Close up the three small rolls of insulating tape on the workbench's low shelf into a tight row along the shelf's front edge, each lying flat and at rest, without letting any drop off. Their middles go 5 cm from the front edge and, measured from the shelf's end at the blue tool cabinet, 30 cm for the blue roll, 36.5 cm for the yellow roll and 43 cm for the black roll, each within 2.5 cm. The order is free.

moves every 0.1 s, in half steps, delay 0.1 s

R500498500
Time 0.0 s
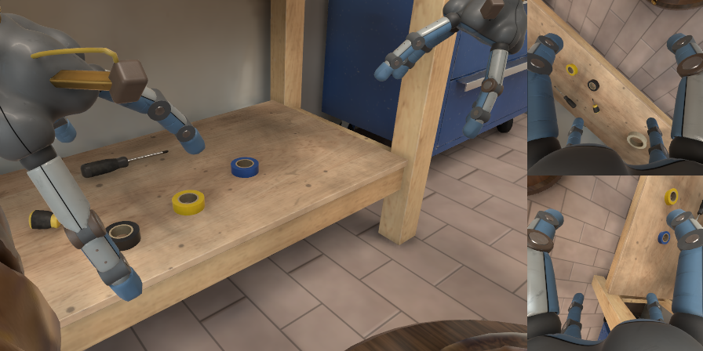C530 R569563429453588497476490597196t500390679i609500679m500609679r391500679e617516329 L457556342516592536550524416195t500610679i610500679m500390679r390500679e500513231

R492502494499502501500t500506500i494500500m500494500r506500500
R480506486497506503500t500512500i489500500m500489500r511500500 L501498499
R462512478496512504500t500511500i489500500m500489500r511500500
R442518468493516507500t500508500i489500500m500489500r511500500
R427522463491520508500t500505500i489500500m500489500r511500500
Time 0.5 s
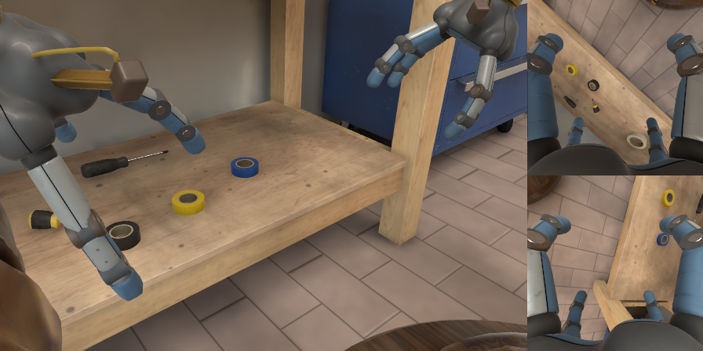C530 R563566426451587498483493598176t500402679i598500679m500598679r402500679e619515327 L457556342516592536550524416195t500610679i610500679m500390679r390500679e500513231

R417524461490522509500t500505500i489500500m500489500r511500500
R410526460488524511500t500506500i489500500m500489500r511500500
R409526461488524511500t500507500i489500500m500489500r511500500
R407526465489526512500t500508500i489500500m500489500r511500500
R404526468489526512500t500508500i489500500m500489500r511500500
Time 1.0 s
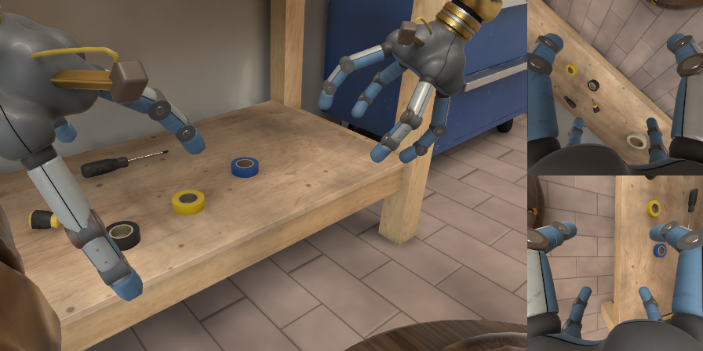C530 R539573416444583500505503600149t500412679i581500679m500581679r419500679e622514322 L457556342516592536550524416195t500610679i610500679m500390679r390500679e500513231

R405526469488526511500t500509500i496500500m500496500r504500500
R405526472488526511500t500509500i496500500m500496500r504500500
R404524476489526512500t500509500i497500500m500497500r503500500
R401524479488526514500t500500499i495500500m500495500r505500500
R400524482488526514500t500510499i480500497m500480497r520500497
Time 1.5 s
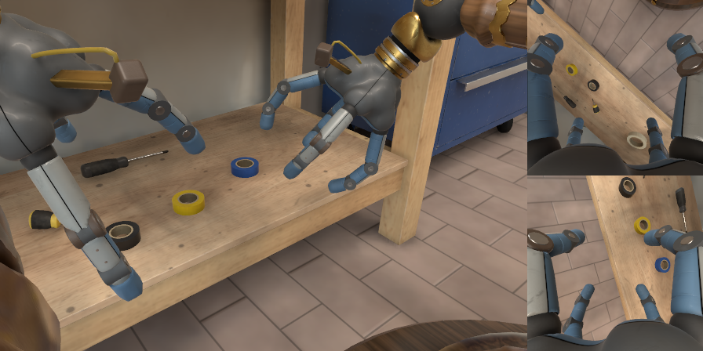C530 R512580409436577506528516595127t500426679i572500679m500572679r428500679e618515321 L457556342516592536550524416195t500610679i610500679m500390679r390500679e500513231

R402526483488526511500t500503500i499500500m500499500r501500500
R402524486488526511500t500511499i492500499m500492499r508500499
R401524489489526512500t500499500i510500501m500510501r490500501
R400524493489526512500r493500500
R400526493488526511500
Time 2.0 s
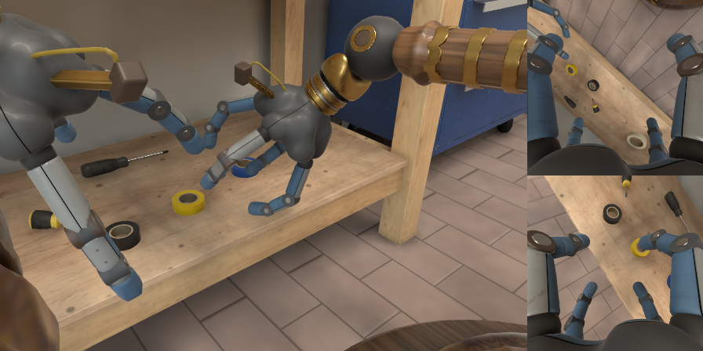C530 R484587406431571514548531582114t500432678i566500679m500566679r434500679e609517326 L457556342516592536550524416195t500610679i610500679m500390679r390500679e500513231

R400526496488526511500i503500500m500503500
R400524499488526511500t500499500
R401524500488526511500
R401526503488526511500
R406524506490526509500
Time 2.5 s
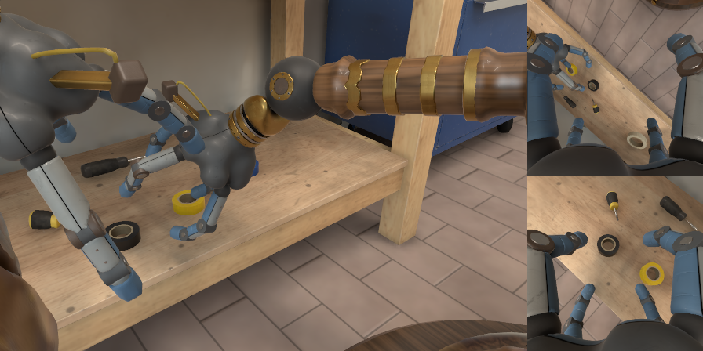C530 R457595406429567522563545564122t500429679i571500679m500571679r429500679e594517337 L457556342516592536550524416195t500610679i610500679m500390679r390500679e500513231

R415520507490522509500
R432516505492518509500
R450510504495514507500
R471504504497508503500
R489500502
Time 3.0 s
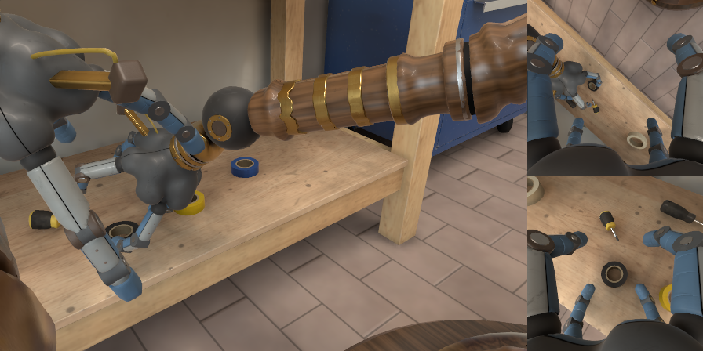C530 R438600407429563530569555548122t500429679i571500679m500571679r429500679e577514348 L457556342516592536550524416195t500610679i610500679m500390679r390500679e500513231

hold
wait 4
R501496501
hold
hold
R500500500t500501500i499500500m500499500r501500500
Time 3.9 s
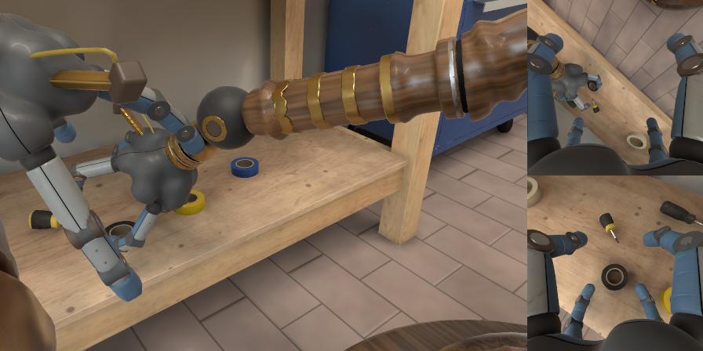C530 R437600408429564530569555548122t500429679i571500679m500571679r429500679e575514348 L457556342516592536550524416195t500610679i610500679m500390679r390500679e500513231

R489512502t500502500i497500500m500497500r503500500
R478526506t500507499i490500499m500490499r510500499
R478530509t500504500i496500500m500496500r504500500
R484526506t500508500i490500499m500490499r510500499
R491518502t500501501i498500501m500498501r501500501
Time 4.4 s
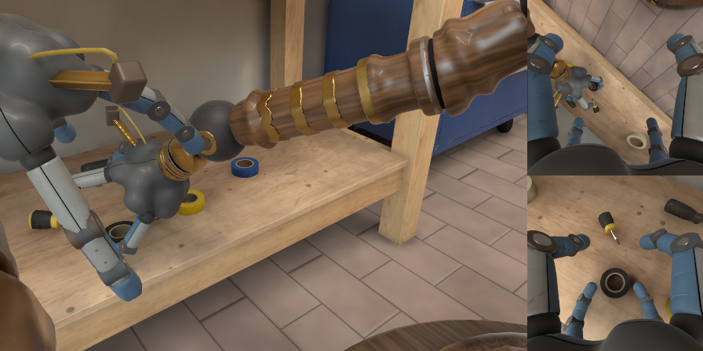C530 R433606409429563530569555548110t500435678i564500679m500564679r436500678e568511352 L457556342516592536550524416195t500610679i610500679m500390679r390500679e500513231

R496512501t500506500i494500500m500494500r506500500
R500508500t500509500i491500500m500491500r509500500
R503504500t500505500i497500500m500497500r504500500
R504502499t500511498i482500496m500482496r517500497
Rt500519494i470500490m500470490r529500491
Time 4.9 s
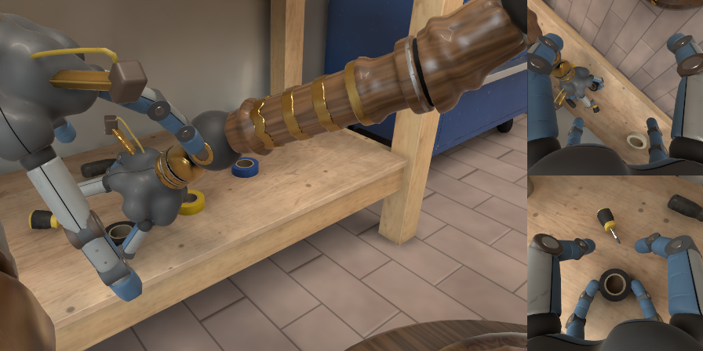C530 R432609409429563530569555548092t500444679i555500679m500556679r444500678e564510354 L457556342516592536550524416195t500610679i610500679m500390679r390500679e500513231

Rt500524492i464500486m499463486r537501486
R501496499t500514495i479500492m495471489r529505489
R501490499t500487506i522500509m490509504r493507504
R501482501i529500512m485513506r488511506
R501470501m485514505r488512505
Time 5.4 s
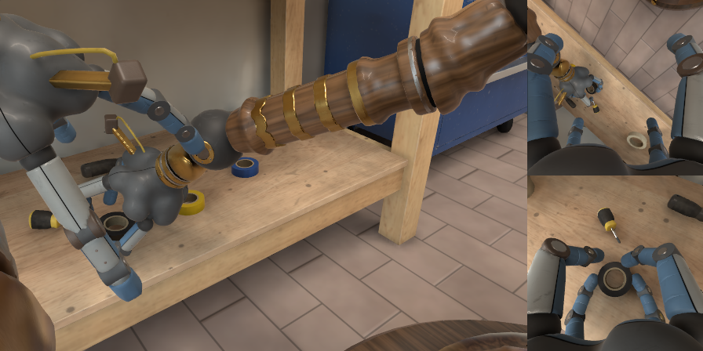C530 R433608409429564530569555548070t500457676i535500674m507547677r453491678e565510353 L457556342516592536550524416195t500610679i610500679m500390679r390500679e500513231

R500464500t500496501m491506501r494509501
R501476499r499509500
Rm497498500r501507499
Rm499496499r504505499
Rm499493499r506503498
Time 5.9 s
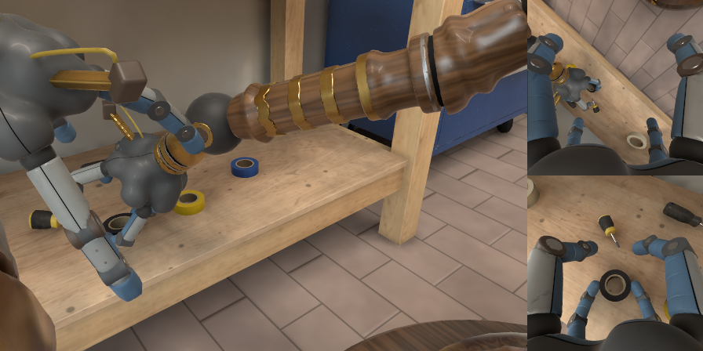C530 R433603409429564530569555548090t500449679i551500679m497559681r442503681e569511351 L457556342516592536550524416195t500610679i610500679m500390679r390500679e500513231

Rm500492498r507501498
Rm499491498r508501498
Rm499490498r509501498
Rm498490498r509501498
Rm498490498r509501498
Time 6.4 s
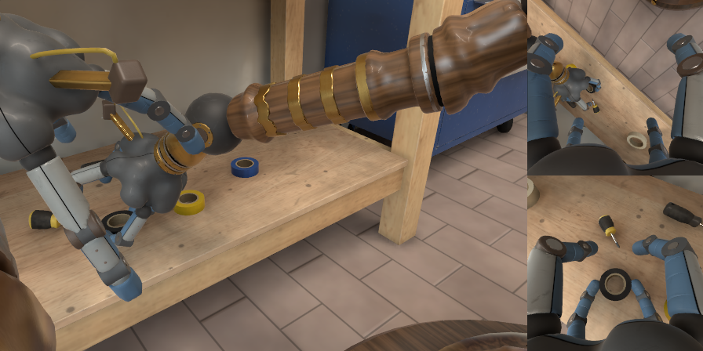C530 R433603409429564530569555548086t500449679i551500679m501555680r445501679e568511351 L457556342516592536550524416195t500610679i610500679m500390679r390500679e500513231

R504496502r509502498
R517496507m496491498r510503498
R535494512
R554494519m495491497r510504498
R568494522500498500500
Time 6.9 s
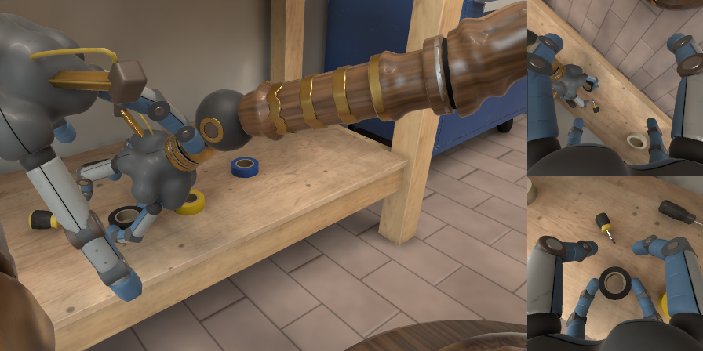C530 R438602411429564530569554548084t500449679i551500679m502553679r448498679e572512351 L457556342516592536550524416195t500610679i610500679m500390679r390500679e500513231

R581496527499498499500m494490497r510505498
R589496530r510506498
R590498532m493491498r510507498
R590502532499498499500
R590506532500498497500r510508498
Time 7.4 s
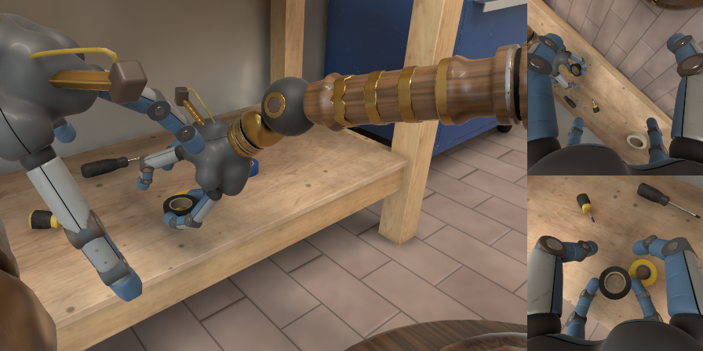C530 R461601419429565529569554548083t500449679i551500679m502552679r448498679e588516344 L457556342516592536550524416195t500610679i610500679m500390679r390500679e500513231

R583510530m492490498r510508497
R574514525499500499500r511509497
R561516523499498499500
R546522518m491489497
R530524513m491488497r511509497
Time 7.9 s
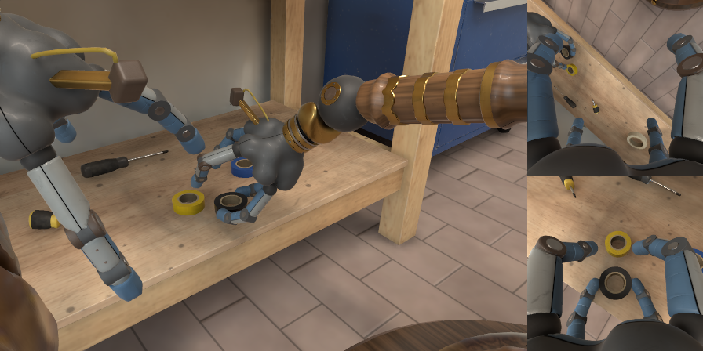C530 R481605426430566527569553549084t500449679i551500679m502553679r448499679e596517338 L457556342516592536550524416195t500610679i610500679m500390679r390500679e500513231

R515522508
R505514503m490487496
R501506501r512509496
hold
Rm490487496r512510496
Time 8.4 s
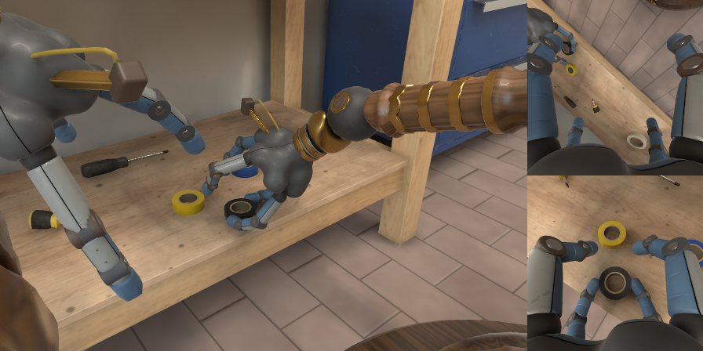C530 R484609428430566527569553549084t500449679i551500679m501552679r448499679e596517339 L457556342516592536550524416195t500610679i610500679m500390679r390500679e500513231

Rm490486496r513510496
Rm489486496
hold
Rr514511496
Rm489485496
hold
Rm488485495
Rr515512496
Rt500498500i502500500m488486495r513512496
R499498499t500493500i508500500m488492496r507512496
R497496500t500487500i513500500m488499497r500512497
R496494501t500484500i516500500m488507498r492512498
R496494501t500487500i513500500m490510499r490511499
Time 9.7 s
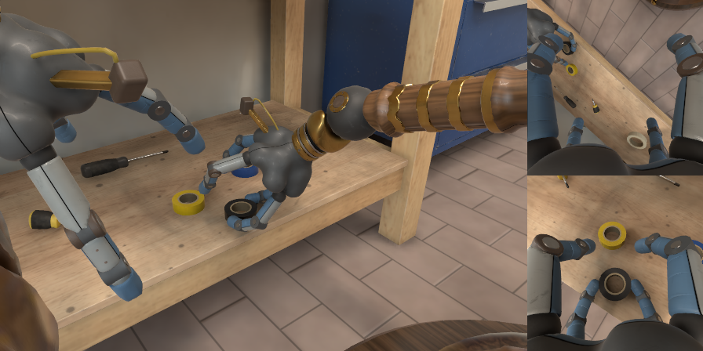C530 R483609428430566527569553549093t500442679i557500679m499555678r445501678e595517339 L457556342516592536550524416195t500610679i610500679m500390679r390500679e500513231

R497496500m492510499r490508499
R497494500m494509499r492506499
R497486500m499508500r492501500
R499478499i501500500m502508501r493499501
R494468500m507504502r496493502
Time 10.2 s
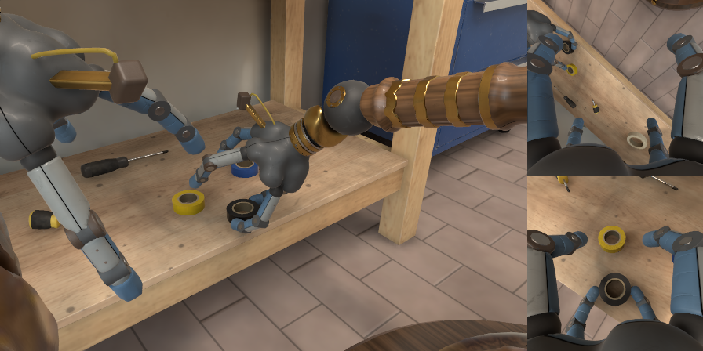C530 R482607428430566527569553549119t500429679i570500679m489568677r432511677e595517339 L457556342516592536550524416195t500610679i610500679m500390679r390500679e500513231

R484462503m509501502r499491502
R461470511501502501500m507499501r501493501
R441484518r502496500
R434494519501502501500
R438498521501504501500m501499500
